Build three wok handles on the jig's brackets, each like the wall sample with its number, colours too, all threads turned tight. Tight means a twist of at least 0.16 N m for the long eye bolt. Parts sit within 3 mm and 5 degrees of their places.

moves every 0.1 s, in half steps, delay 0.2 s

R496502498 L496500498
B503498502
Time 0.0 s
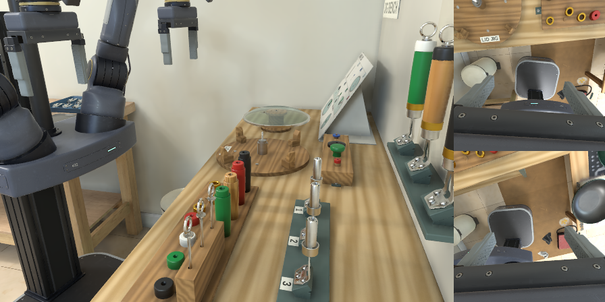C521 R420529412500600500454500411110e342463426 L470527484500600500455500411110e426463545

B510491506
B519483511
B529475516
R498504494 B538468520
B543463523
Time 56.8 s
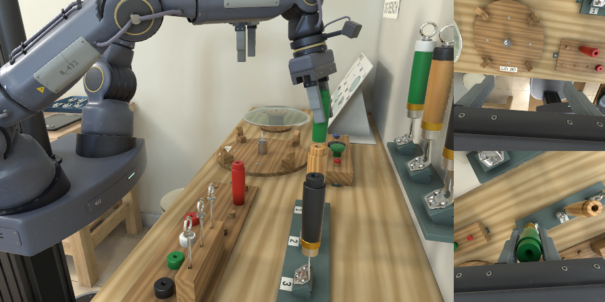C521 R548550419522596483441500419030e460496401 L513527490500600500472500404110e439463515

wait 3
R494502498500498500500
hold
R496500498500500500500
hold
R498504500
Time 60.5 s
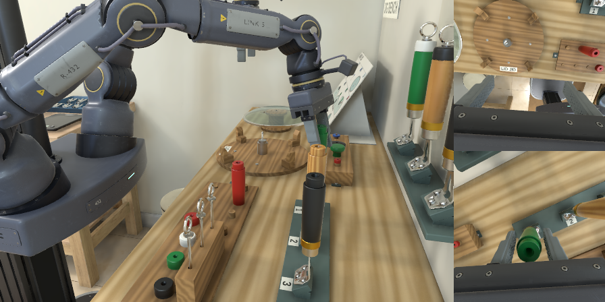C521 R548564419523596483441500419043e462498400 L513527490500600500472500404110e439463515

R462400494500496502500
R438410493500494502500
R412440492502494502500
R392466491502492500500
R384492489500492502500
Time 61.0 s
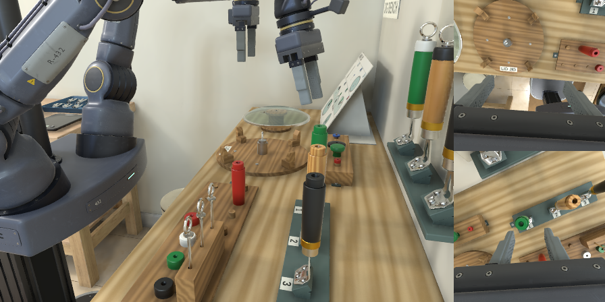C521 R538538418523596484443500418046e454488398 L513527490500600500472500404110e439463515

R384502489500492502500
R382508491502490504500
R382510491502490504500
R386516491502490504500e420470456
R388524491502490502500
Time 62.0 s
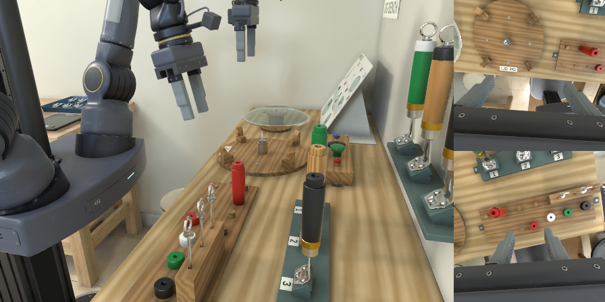C521 R482547414522597490459500409046e411463376 L513527490500600500472500404110e439463514

R490592502500492502500
R496594500500492502500
R496596500500492502500
R498592500502492500500
R498592502502492500500
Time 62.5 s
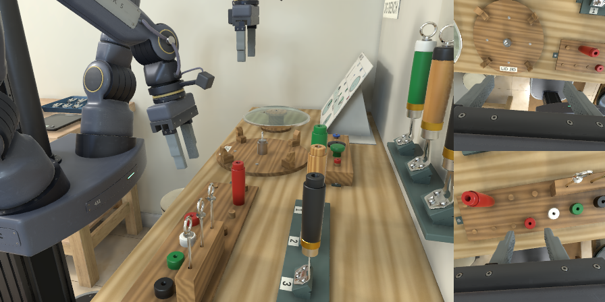C521 R478571414520598492466500406046e419465378 L513527490500600500472500404110e439463514

R498584500500494500500
R496572500500494502500
R496542500
R498516500
R498502500
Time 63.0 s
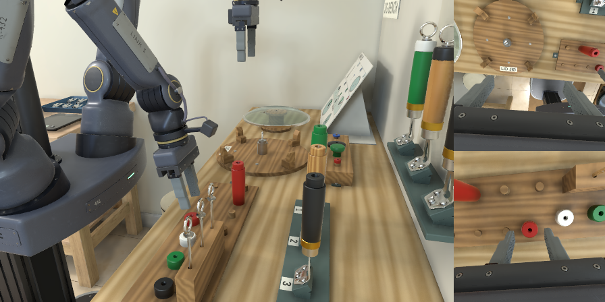C521 R478593414519598494472500404046e435471385 L513527490500600500472500404110e439463514

hold
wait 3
R500502500
hold
hold
hold
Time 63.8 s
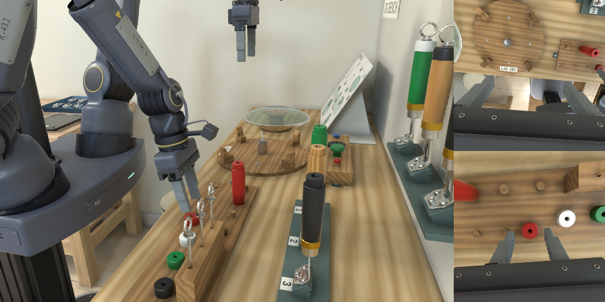C521 R478593414519598494472500404046e436472386 L513527490500600500472500404110e439463514

R498520500500500498500e508506502
R498538500
R496546500
R498538500500500500460
R498524500500500500460
R498512498500500498460
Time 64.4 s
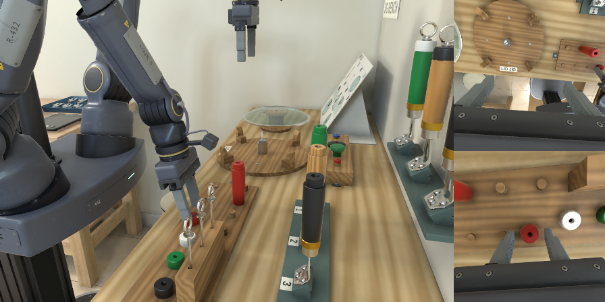C521 R478600414520598494472500404046e440475389 L513527490500600500472500404110e439463514

R498504500500500498460
R496502500500500500468
hold
hold
hold
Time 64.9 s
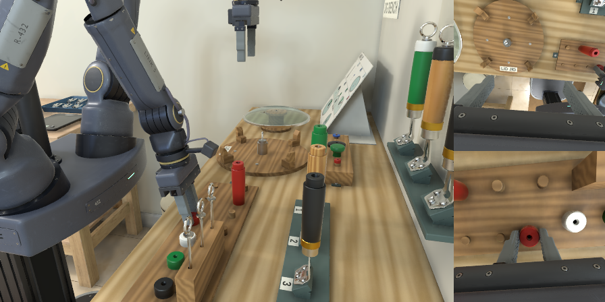C521 R478603414520598494472500404031e442476392 L513527490500600500472500404110e439463514

hold
R498468500
R498432498
R498408496
R502402494
R513402487
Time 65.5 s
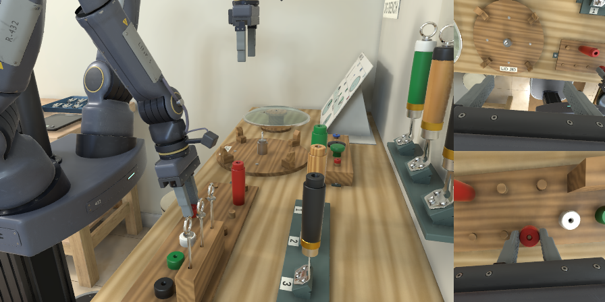C521 R478598414520598494472500404031e437473387 L513527490500600500472500404110e439463514

R523406475
R536418464
R544432456
R550446448
R555456444
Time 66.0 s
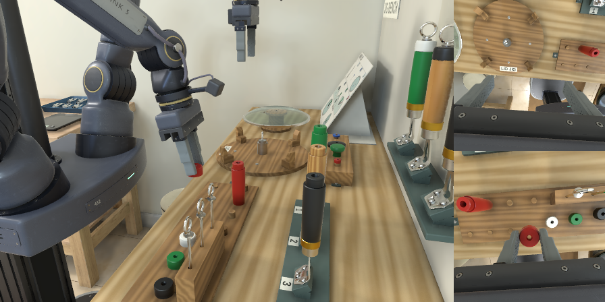C521 R483570409520598494472500404031e421467375 L513527490500600500472500404110e439463514

R557466440
R557472440
R557474438
R557474440
R559472441
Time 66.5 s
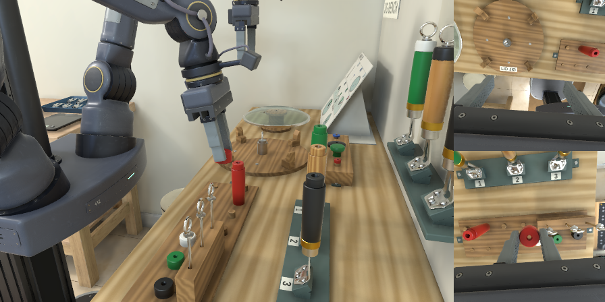C521 R498558394520598495472500404031e421468370 L513527490500600500472500404110e439463514

R557472440
R557472440e533524481
R557472440
R557474440
R555474444
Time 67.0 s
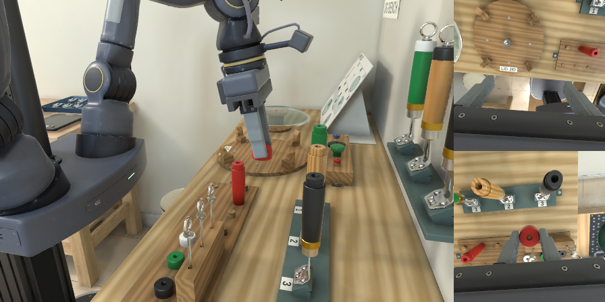C521 R514550378520598494472500404031e428473366 L513527490500600500472500404110e439463514

R550476448
R542480456
R523488475
hold
R498500500
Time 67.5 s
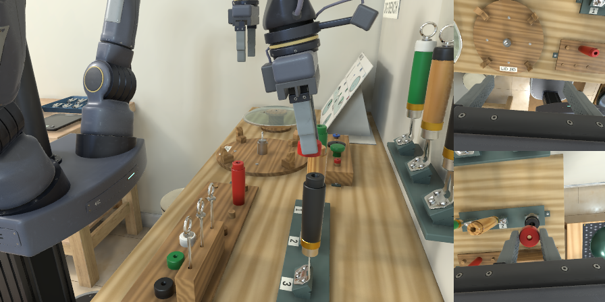C521 R528543363520598495472500404031e438481364 L513527490500600500472500404110e439463515

hold
R498506500
R498524500
R498542502
R498546502
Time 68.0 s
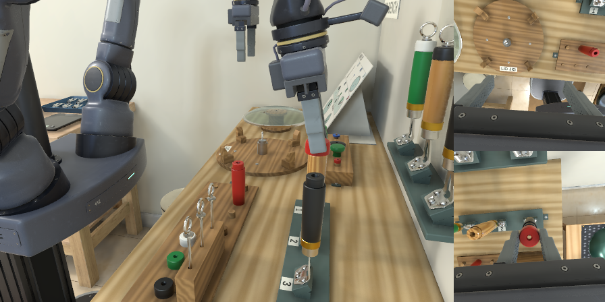C521 R530543362520598494472500404031e439482364 L513527490500600500472500404110e439463515

R498542500
R498536500
R496528500
R496518500
hold
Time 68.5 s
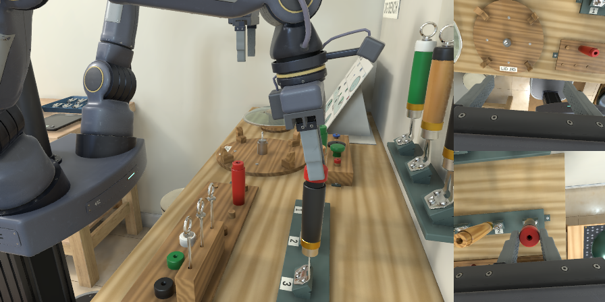C521 R530553362520598494472500404031e441483363 L513527490500600500472500404110e439463514

hold
hold
R498506500500500502514
hold
hold
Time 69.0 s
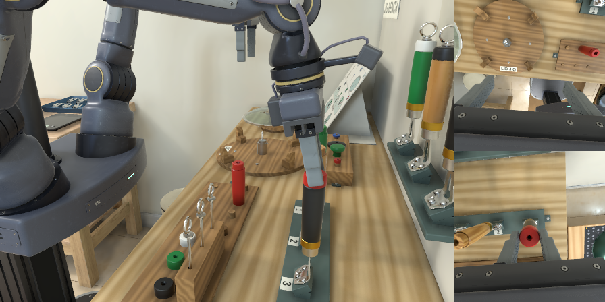C521 R530555362520598494472500404031e440484363 L513527490500600500472500404110e439463514

hold
hold
hold
hold
hold
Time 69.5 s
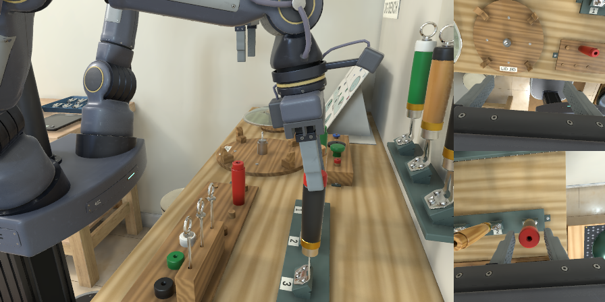C521 R530555362520598494472500404045e441484363 L513527490500600500472500404110e439463514

R498500502
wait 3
R488468499
R474440501
R440448501
R406486502
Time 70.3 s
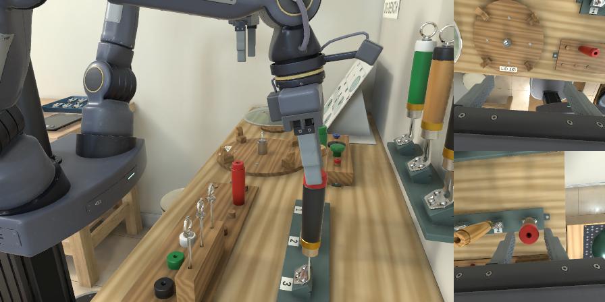C521 R528551362520598494472500404045e440483363 L513527490500600500472500404110e439463515

R390512499
R388526499
R390532499
R388534501
R390538503
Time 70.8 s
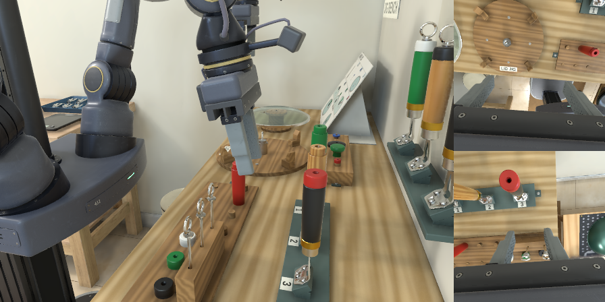C521 R503550363520598494472500404045e419471362 L513527490500600500472500404110e439463514

R398546501
R414562500
R428574501
R448584502
R466590500
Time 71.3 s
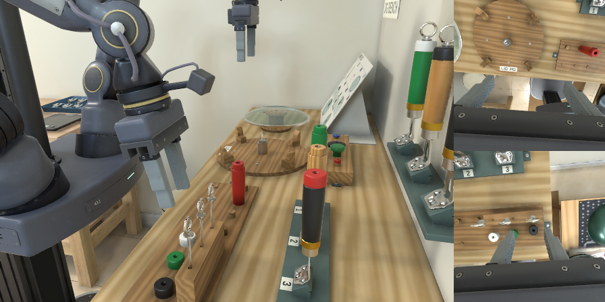C521 R477563363520598494472500404045e400465363 L513527490500600500472500404110e439463514

R482594501
R490592502
R496582502e559524483
R498572502
R498542500
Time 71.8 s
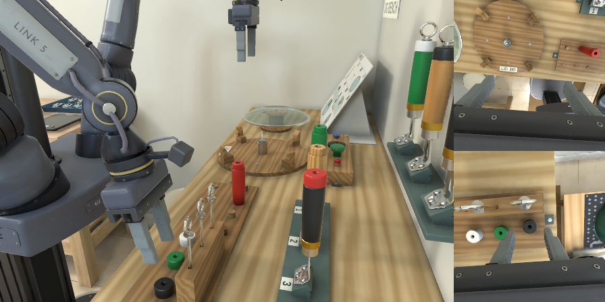C521 R471584363520598494472500404045e409468360 L513527490500600500472500404110e439463514

hold
hold
hold
R498520500
R500538500
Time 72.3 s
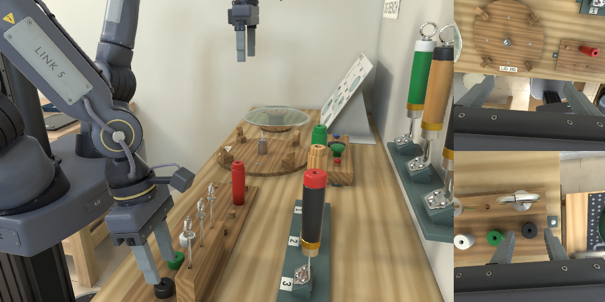C521 R471594363520598494472500404045e417472358 L513527490500600500472500404110e439463514

R500544502
R500538502500500498460
R498524500500500498460
R498512500500500500460
hold
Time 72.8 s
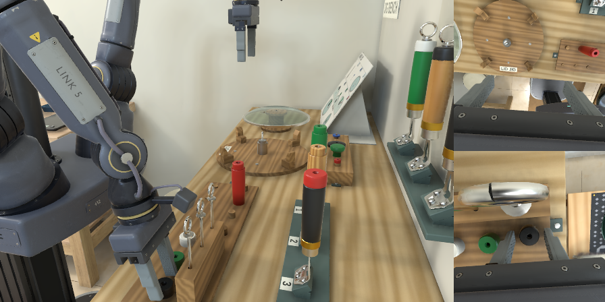C521 R471602363520598494472500404045e425475359 L513527490500600500472500404110e439463514

R498502502500500500464
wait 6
R498504502
hold
hold
R498468502
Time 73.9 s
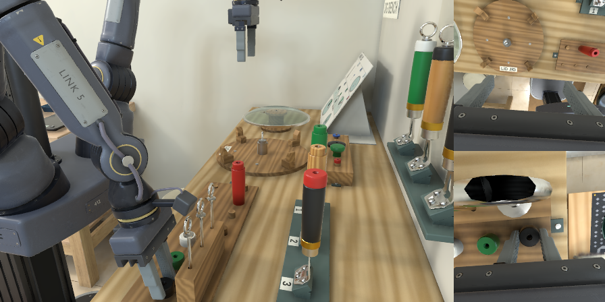C521 R471603363520598494472500404031e426476360 L513527490500600500472500404110e439463514

R498432502
R496406500
R498398500
R498394502
R500396502
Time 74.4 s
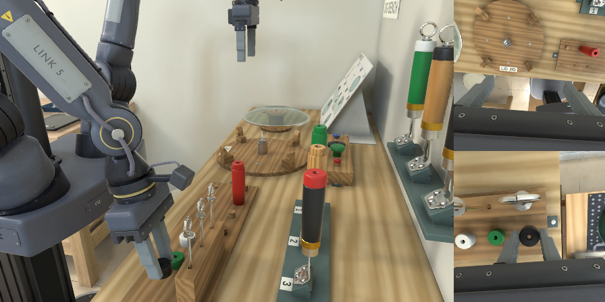C521 R471590363520598494472500404031e413471359 L513527490500600500472500404110e439463514

R506398504
R516400507
R531410513
R549420520
R565442529
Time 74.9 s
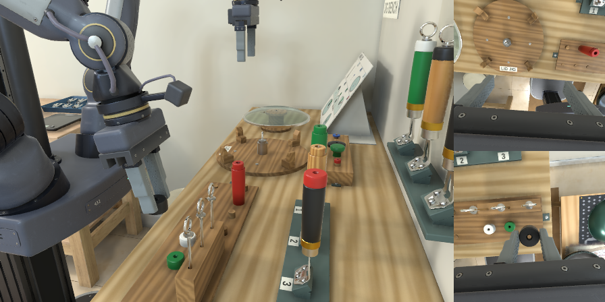C521 R472562364520598494472500404031e394464364 L513527490500600500472500404110e439463514

R573462533
R578476536
R579488534
R579494534
R579496534
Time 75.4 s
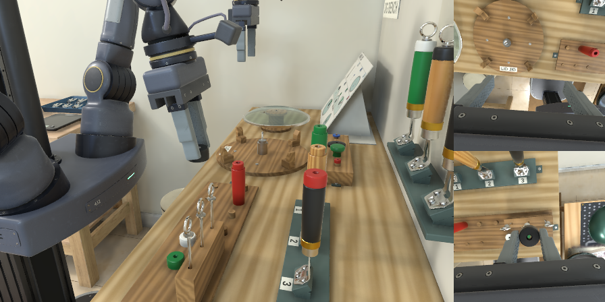C521 R490546371519598494472500404031e405466364 L513527490500600500472500404110e439463514

R581496534
R580496536
R578494536
R577494533
R581494534
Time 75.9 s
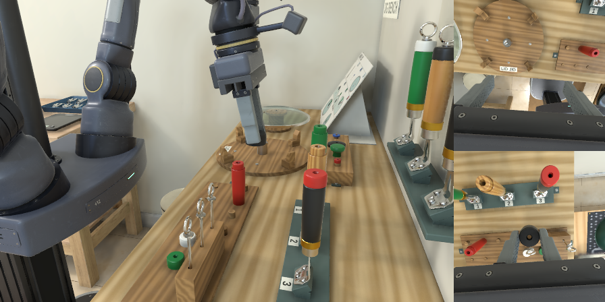C521 R512545381519598494472500404031e426472366 L513527490500600500472500404110e439463514

R579496534
R571496531
R557498525
R533498516
hold
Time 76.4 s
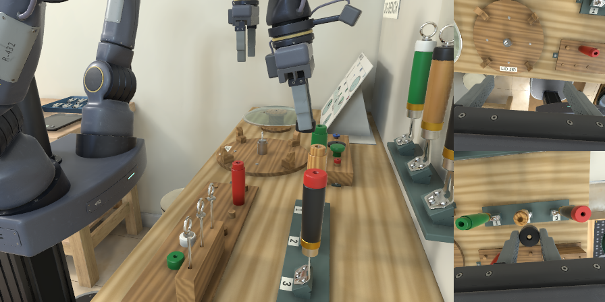C521 R533543389519598494472500404031e445482375 L513527490500600500472500404110e439463514

hold
hold
hold
hold
hold
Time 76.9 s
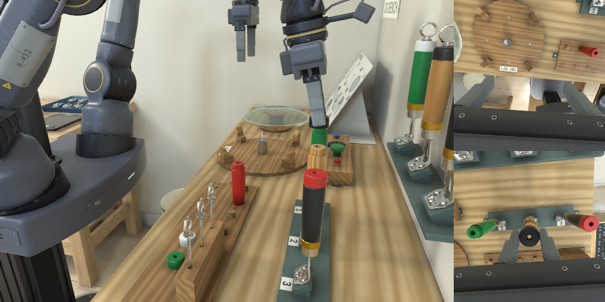C521 R537543391520598494472500404031e449485378 L513527490500600500472500404110e438463515

R498500498
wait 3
R498522500e506508492
R498542500
R500548498
R498542498
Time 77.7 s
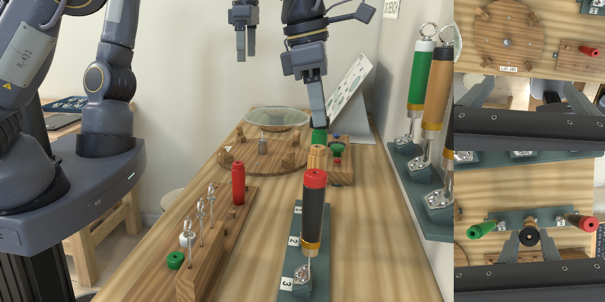C521 R538544391520598494472500404031e450486377 L513527490500600500472500404110e439463515

R498536500
R498530500
R496520500
hold
hold
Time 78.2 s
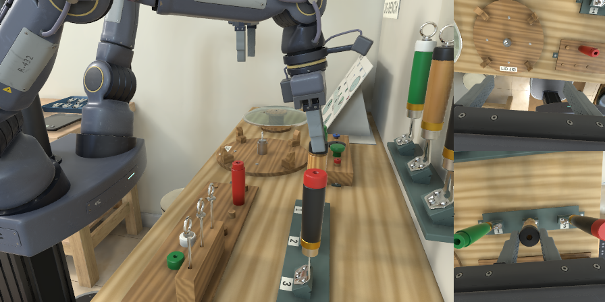C521 R538555391520598494472500404031e451488375 L513527490500600500472500404110e439463515

hold
R498506500500500502514
hold
hold
R496506500500500500500
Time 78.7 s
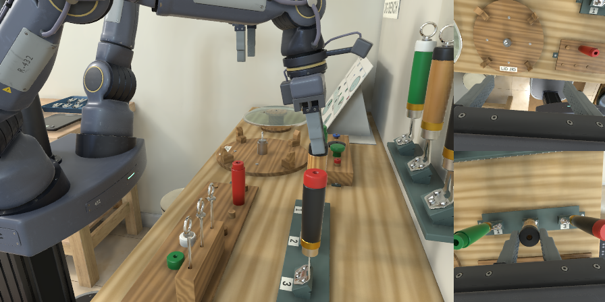C521 R538555391520598494472500404031e451488375 L513527490500600500472500404110e439463514

hold
hold
hold
hold
hold
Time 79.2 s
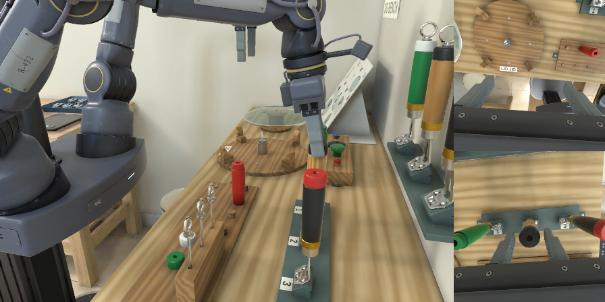C521 R538555391520598494472500404045e451488375 L513527490500600500472500404110e439463514

hold
R492470500
R480442499
R450448504
R418476506
R402504506
R398520505
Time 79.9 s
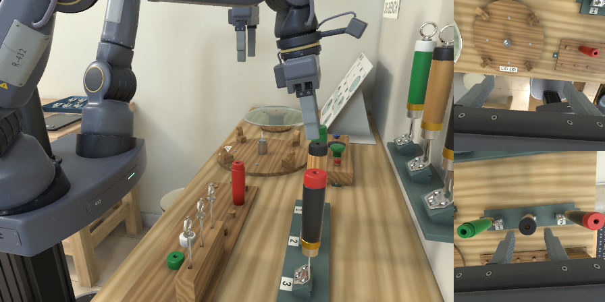C521 R533547392520598494472500404045e446483375 L513527490500600500472500404110e439463515

R398528507
R396528507
R396530507
R400532508
R406540506
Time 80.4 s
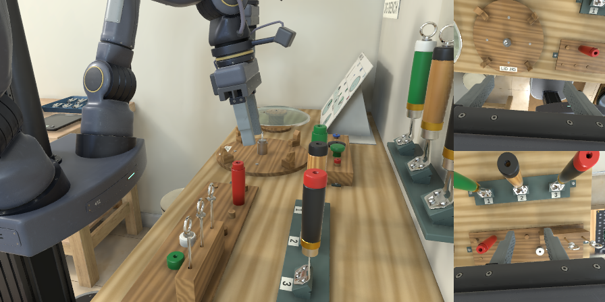C521 R507551394520598494472500404045e425470370 L513527490500600500472500404110e439463514

R416550506
R430566505e476496491
R444576503
R462580502
R474584503
